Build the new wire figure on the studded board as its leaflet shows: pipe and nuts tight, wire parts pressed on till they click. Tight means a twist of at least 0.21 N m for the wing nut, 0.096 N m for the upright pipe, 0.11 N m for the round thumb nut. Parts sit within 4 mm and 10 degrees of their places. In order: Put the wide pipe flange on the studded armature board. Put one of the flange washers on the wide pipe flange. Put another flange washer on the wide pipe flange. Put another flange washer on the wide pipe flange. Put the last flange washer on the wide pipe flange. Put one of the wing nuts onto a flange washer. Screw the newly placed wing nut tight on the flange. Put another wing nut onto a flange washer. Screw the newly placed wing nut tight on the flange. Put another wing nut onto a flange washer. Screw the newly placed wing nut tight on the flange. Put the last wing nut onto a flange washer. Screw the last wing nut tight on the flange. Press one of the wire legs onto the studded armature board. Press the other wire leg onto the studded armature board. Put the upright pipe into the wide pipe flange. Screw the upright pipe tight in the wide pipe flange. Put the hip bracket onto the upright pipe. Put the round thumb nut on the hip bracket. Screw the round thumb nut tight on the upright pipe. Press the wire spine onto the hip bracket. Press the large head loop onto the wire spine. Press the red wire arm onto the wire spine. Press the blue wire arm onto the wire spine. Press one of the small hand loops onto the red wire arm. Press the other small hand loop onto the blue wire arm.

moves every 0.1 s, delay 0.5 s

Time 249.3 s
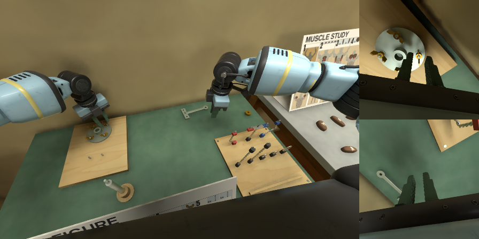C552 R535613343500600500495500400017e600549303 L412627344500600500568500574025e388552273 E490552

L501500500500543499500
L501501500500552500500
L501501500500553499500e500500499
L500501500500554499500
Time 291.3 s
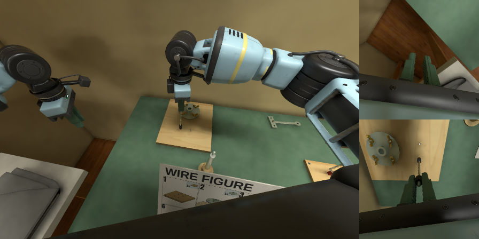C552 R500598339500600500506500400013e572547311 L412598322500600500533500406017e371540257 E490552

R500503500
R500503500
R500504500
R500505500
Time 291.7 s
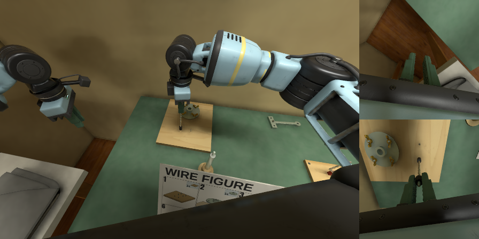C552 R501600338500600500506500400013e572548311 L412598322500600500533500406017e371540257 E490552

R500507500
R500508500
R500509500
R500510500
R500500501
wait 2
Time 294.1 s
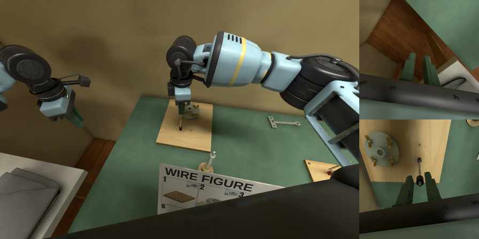C552 R501601339500600500506500400024e573549311 L412598322500600500533500406017e371540257 E490552

R511475494500502500500
R522473490500505500500
R533477484500508500500
R541480480500511500500
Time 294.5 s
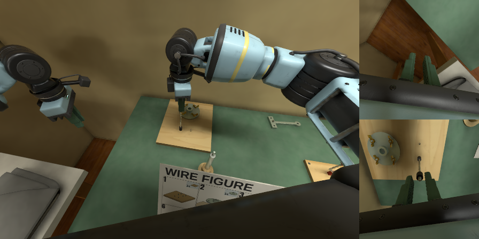C552 R501594339500600500506500400024e572546312 L412598322500600500533500406017e371540257 E490552

R545485477499512499500
R546488477499512499500
R546491477500512500500
R546492476500513500500
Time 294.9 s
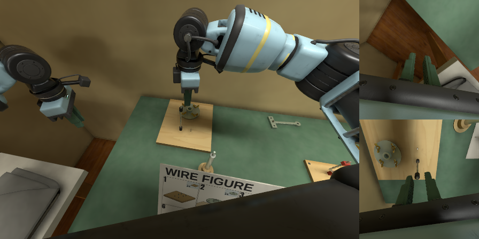C552 R508585335500600500501500400024e578542311 L412598322500600500533500406017e371540257 E490552

R546494476499513500500e542495473
R547495476499512500500
R546496477499512499500
R547497477499512499503
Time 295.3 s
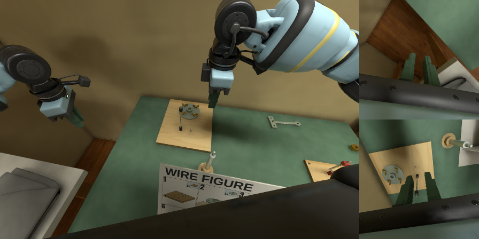C552 R527578325500600500483500401024e596540305 L412598322500600500533500406017e371540257 E490552

R547498476499512500500
R546499476500512500500
R546500477500512500500
R546501477499512500500
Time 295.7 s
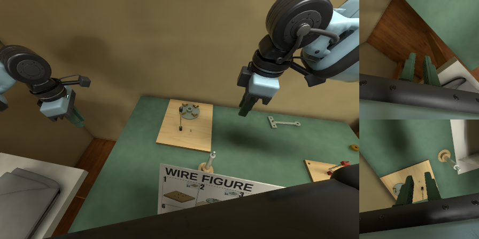C552 R547576314499600501465500406024e616539292 L412598322500600500533500406017e371540257 E490552

R546501477499512499500
R547501476499512499500
R546502476500512500500
R546503477500512500500e510505439
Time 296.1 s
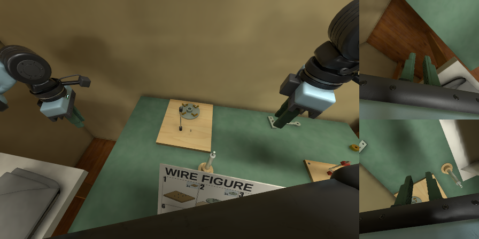C552 R568575304500600501448500415027e633540274 L412598322500600500533500406017e371540257 E490552

R546504477500512499500e504508443
R546506477500513499500e499503442
R546508477499512500500e494490442
R546508477499512500500e490486446
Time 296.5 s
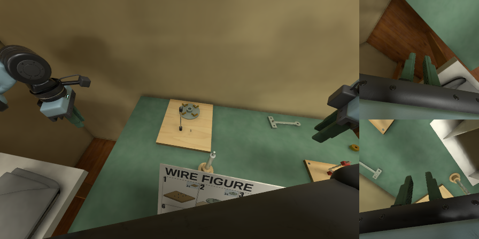C552 R588575293500600500433500426027e644541248 L412598322500600500533500406017e371540257 E490552

R546508477500512499500e488492451
R545511477501512499500e486498458
R544514478501512500500e486501464
R540519480500511500500e488502471
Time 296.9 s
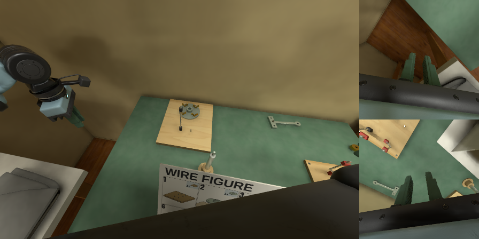C552 R611578281499600500419499442027e645541215 L412598322500600500533500406017e371540257 E490552

R536523483500509499500e490503478
R526523487500506499500e493504486
R514519493500503500500e497505494
R505512498
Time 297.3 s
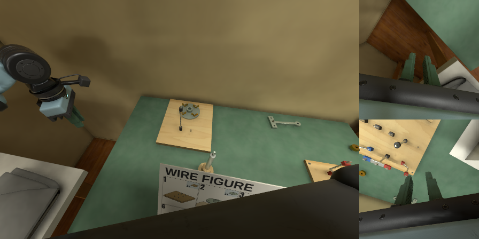C552 R629582272500600500410500456027e641539199 L412597322500600500533500406017e371540257 E490552

R501505500500501499500
hold
R500499500500500500500
hold
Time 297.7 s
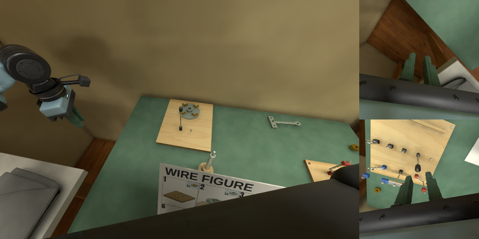C552 R642592265500600500406500467027e636541189 L412598322500600500533500406017e371540257 E490552

R500500500
hold
R499500500
hold
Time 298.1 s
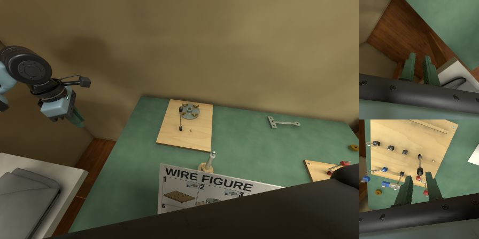C552 R643594265500600500405500468027e636542188 L412598322500600500533500406017e371540257 E490552

R499500500
hold
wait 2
R500505499
R500511498
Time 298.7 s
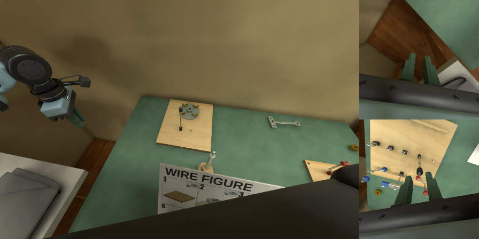C552 R643594265500600500405500467027e636542188 L412598322500600500533500406017e371540257 E490552

R500516498
R499517499
R500515500
R500511500
Re500504501
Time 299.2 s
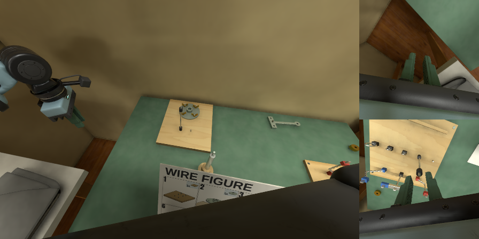C552 R643596265500600500405500468027e636542188 L412598322500600500533500406017e371540257 E490552

R500501500
hold
R500500500
R500500500500500500473
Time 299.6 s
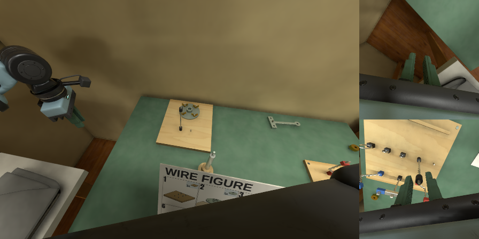C552 R642603264500600500405500467027e636542188 L412598322500600500533500406017e371540257 E490552

hold
hold
hold
hold
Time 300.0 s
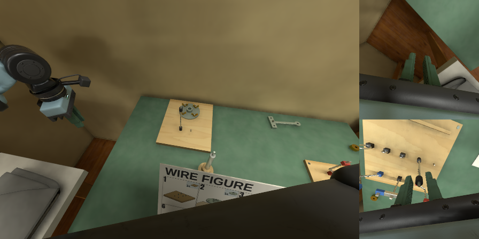C552 R642603264500600500405500467027e635543188 L412598322500600500533500406017e371540257 E490552

R500495500
R500491500
R500489500
R499487501
R493482504500499500500
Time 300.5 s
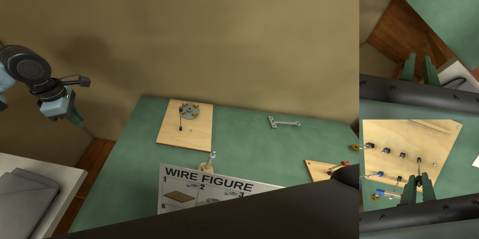C552 R642603264500600500405500467013e635543188 L412598322500600500533500406017e371540257 E490552

R485476508500497500500e504499508
R474475514499494500500e508499515
R464478520499491500500e512498524
R459483523500490500500e513497532
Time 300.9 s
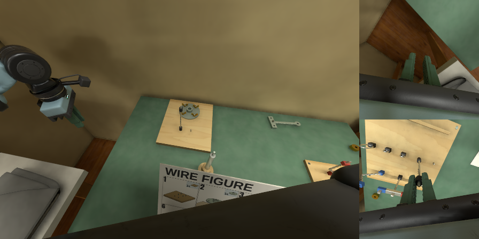C552 R642600264500600500405500467013e635542188 L412598322500600500533500406017e371540257 E490552

R457487524500490501500e514500535
R456490523500490501500
R456491524500489500500
R456493524500489500500
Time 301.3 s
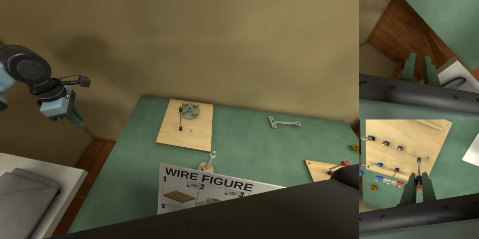C552 R636590268500600500407500463013e637541191 L412598322500600500533500406017e371540257 E490552

R455494525500489501500
R456495524500490501500
R455496524500490500500
R455498524500490500500
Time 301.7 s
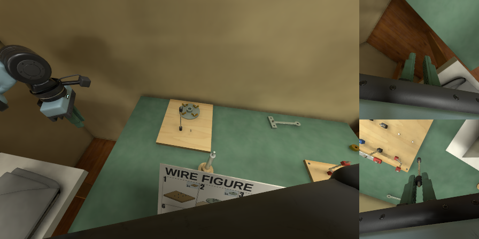C552 R617584278500600500414500449013e643540207 L412598322500600500533500406017e371540257 E490552

R455499525500489501500
R455499525500489501500
R456500524500490500500e477503557
R456500524501490500500
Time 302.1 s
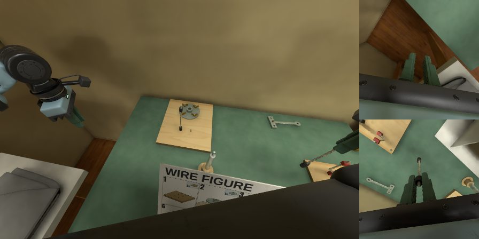C552 R598581289500600500424500435013e646540232 L412598322500600500533500406017e371540257 E490552

R455501524501490500500
R455503524500490501500
R456503525500489501500
R456504525501489500500
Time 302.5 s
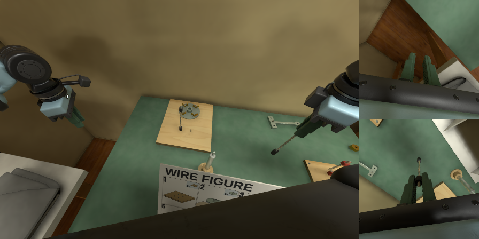C552 R578580300500600499435499424013e640543260 L412598322500600500533500406017e371540257 E490552

R455506524501490500500e461501534
R456507524500490501500
R456508524500489501500
R457512523501489500500
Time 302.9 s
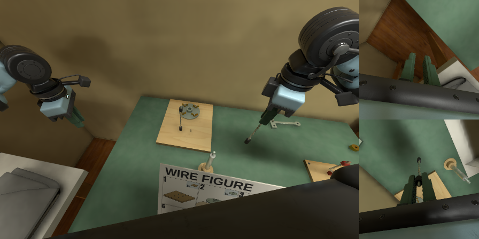C552 R558581311500600499448500415013e627544282 L412598322500600500533500406017e371540257 E490552

R458515523501490500500
R463518521501492501500
R469522518501494501500
R481520511501496500500
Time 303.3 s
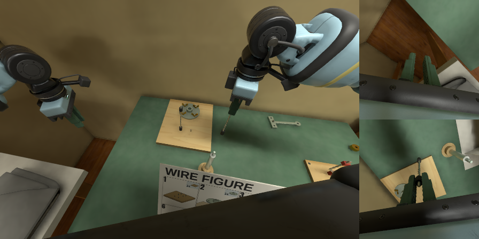C552 R538583322500600499462499407013e609545298 L412598322500600500533500406017e371540257 E490552

R492516505500498500500
R499508502500499501500
hold
R500500500
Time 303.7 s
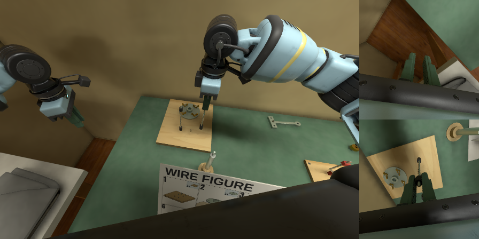C552 R520589332500600499477499403013e591548307 L412598322500600500533500406017e371540257 E490552

hold
hold
R498501501
R496502501
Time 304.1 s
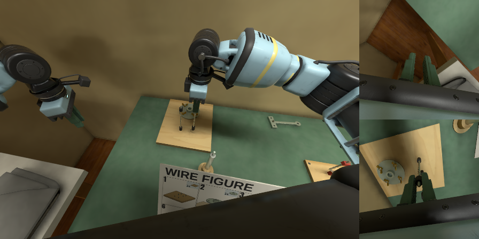C552 R515596335500600500481500402013e586551308 L412598322500600500533500406017e371540257 E490552

R495502501
R496502501
R498502501
R499503500
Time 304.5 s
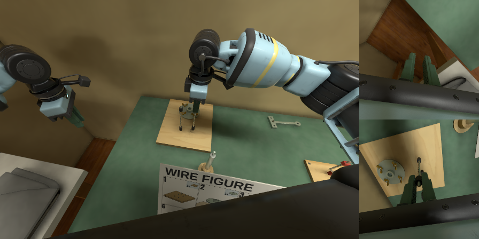C552 R514596335499600500481500402013e586551308 L412598322500600500533500406017e371540257 E490552

R500503500
R500503500
R500504500
R500505500
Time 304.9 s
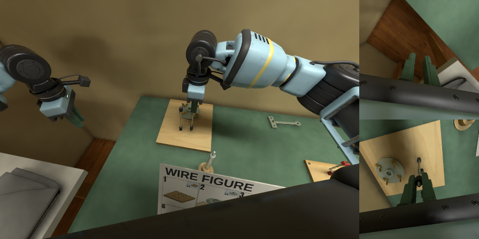C552 R513597336499600500481500402013e584552309 L412598322500600500533500406017e371540257 E490552

R500505500
R500505500
R500504500
R500503500
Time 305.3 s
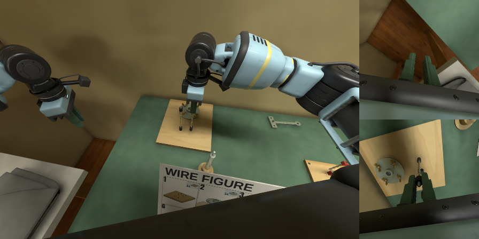C552 R512598336499600500481500402013e584552309 L412598322500600500533500406017e371540257 E490552

R500503500
R500504500
R500505500
R500506500
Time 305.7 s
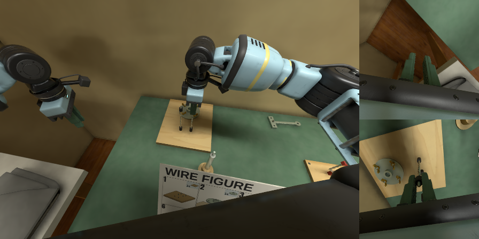C552 R512600336500600500481500402013e584553309 L412598322500600500533500406017e371540257 E490552

R500508500
R500509500
R500510500
R500500501
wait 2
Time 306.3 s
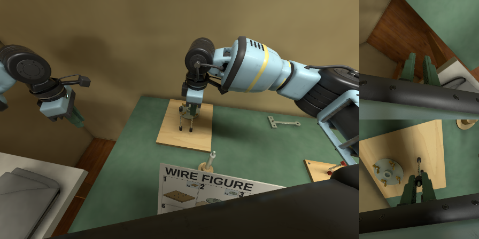C552 R512601336500600500481500402013e584554309 L412598322500600500533500406017e371540257 E490552

hold
hold
hold
R500499500
hold
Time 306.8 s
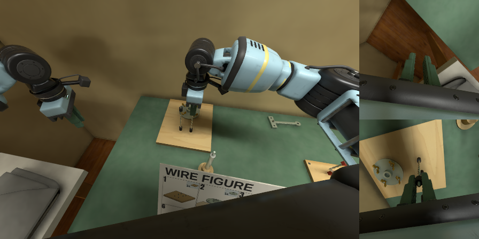C552 R512601336499600500481500402013e584554309 L412598322500600500533500406017e371540257 E490552

R500498500
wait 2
Re500493501
Re502483501
Re502477501
Re500474501
Re498474501
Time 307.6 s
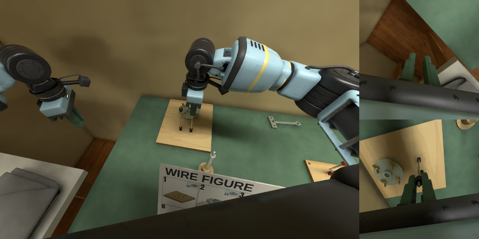C552 R512601336499600500481500402013e584554309 L412598322500600500533500406017e371540257 E490552

Re498473500
Re497472499
Re495474499
Re495479499
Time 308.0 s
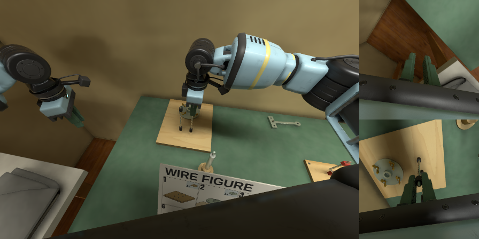C552 R512601336499600500481500402013e585548309 L412598322500600500533500406017e371540257 E490552

hold
hold
hold
hold
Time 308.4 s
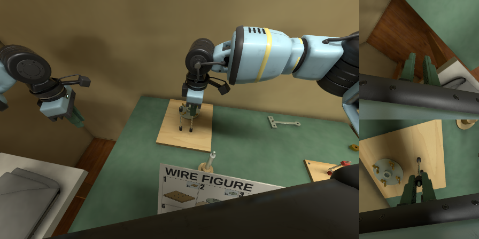C552 R512601336499600500481500402013e584537309 L412598322500600500533500406017e371540257 E490552

R500500500
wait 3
R500500500500500500511
hold
hold
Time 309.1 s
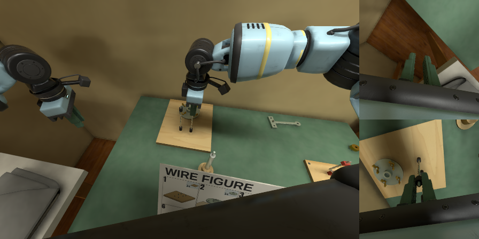C552 R512601336499600500481500402013e583532309 L412598322500600500533500406017e371540257 E490552

hold
R500498500
R500491500
R500484500
R501481500500500499500
R501481499500497499500
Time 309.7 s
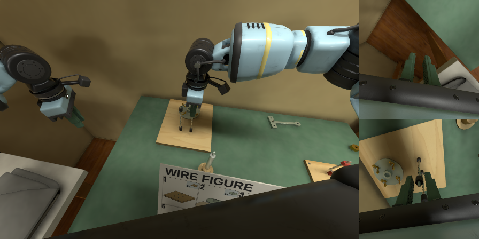C552 R512601336499600500481500402024e583532309 L412598322500600500533500406017e371540257 E490552

R501479495500486500500
R503477489500473500500
R505480482500464500500
R507485477500459500503e514492494
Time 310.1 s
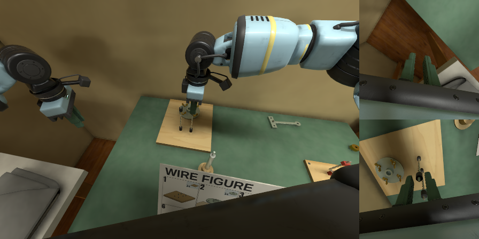C552 R512596336499600500481500402024e583530308 L412598322500600500533500406017e371540257 E490552

R508490474500457500500
R508493473500456500500
R508496472500456500500
R508498472500457499500e513499495
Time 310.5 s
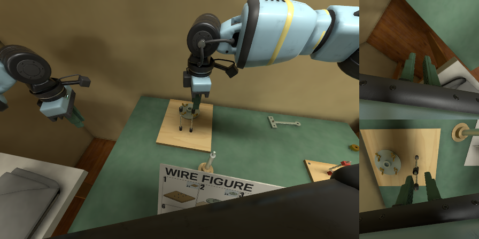C552 R513587332500600500510500400024e585526307 L412598322500600500533500406017e371540257 E490552

R508500471499457499500
R508501471499456500503
R509504472499456500500
R509507473500456500500e507505497
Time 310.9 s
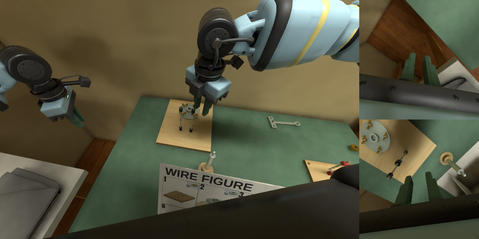C552 R517583321499600501569501428027e591525305 L412598322500600500533500406017e371540257 E490552

R508509473500456500500e507504497
R507512475500457500500e504509499
R506517478500459500500e504511500
R505519483499463500500
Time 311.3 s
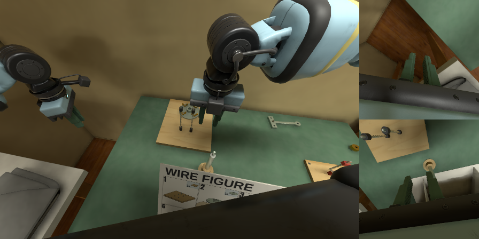C552 R520583308500600500599500486030e596526303 L412598322500600500533500406017e371540257 E490552

R503517490499475499500
R501510496500488500500
R500506498
R500502500500499500500
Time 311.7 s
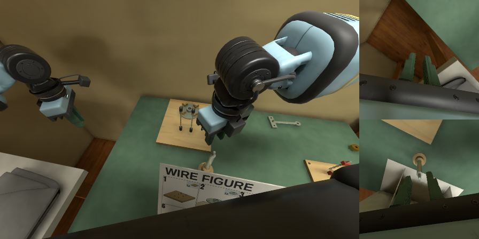C552 R523587297500600501586500551030e600529302 L412598322500600500533500406017e371541257 E490552

R500500500
hold
R500501500
R501506499
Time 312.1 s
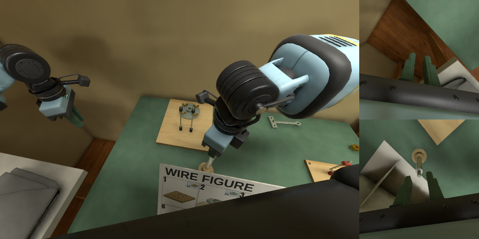C552 R525593292500600500566500575030e601533302 L412597322500600500533500406017e371540257 E490552

R501512499
R501517499
R500518500
R500519500
R500518501
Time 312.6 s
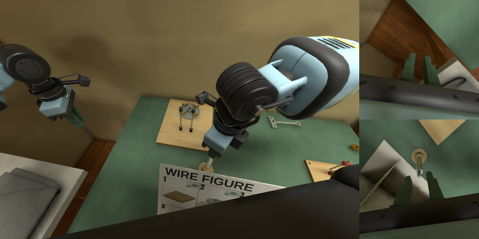C552 R525594293500600500565500576030e601533302 L412597322500600500533500406017e371540257 E490552

R500514500
R500510500
hold
hold
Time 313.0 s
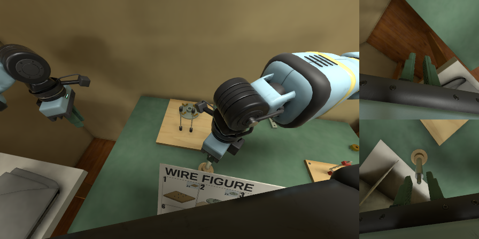C552 R525601292500600500566500575030e600537303 L412597322500600500533500406017e371540257 E490552

R500500500500500500470
hold
hold
hold
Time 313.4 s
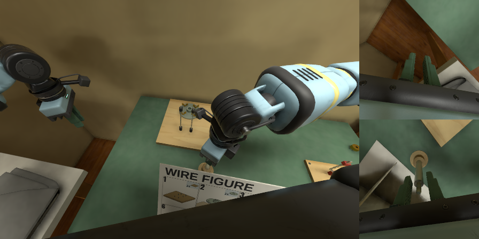C552 R525607292500600500566500575030e600541303 L412597322500600500533500406017e371540257 E490552

hold
R500496500e499494500
R500490500
R500486500
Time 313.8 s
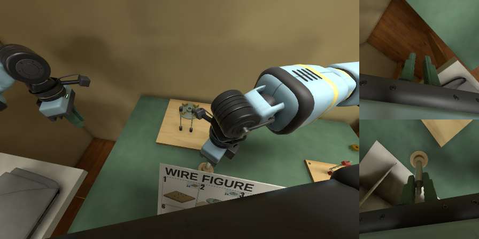C552 R525607292500600500566500575016e600541303 L412597322500600500533500406017e371540257 E490552

R500485500
R500485500
R500485500
R502483505500501500500
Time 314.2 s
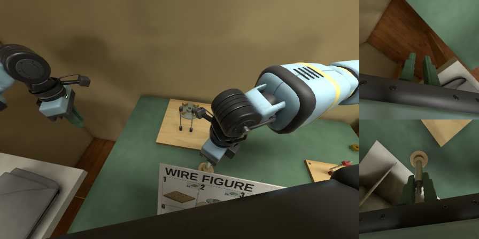C552 R525606292500600500566500575015e600540303 L412597322500600500533500406017e371540256 E490552

R507481514500503500500
R513481526500505500500
R517483539500507500500e517493489
R518487547500509500500e514494490
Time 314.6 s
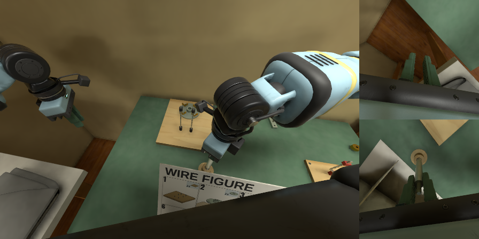C552 R525599292500600500566500576015e601537303 L412597322500600500533500406017e371540256 E490552

R516491550500509500500e509496494
R512494551501509499500
R507495552501509499500
R499498553500510500500
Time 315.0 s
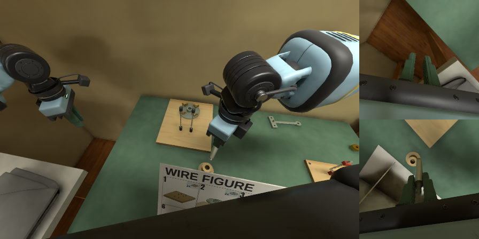C552 R529591301500600500570500572015e605534300 L412597322500600500533500406017e371540257 E490552

R491499553501510500500
R484501551501509500500
R477503549501509500500e460500518
R471505546501509500500e454500517
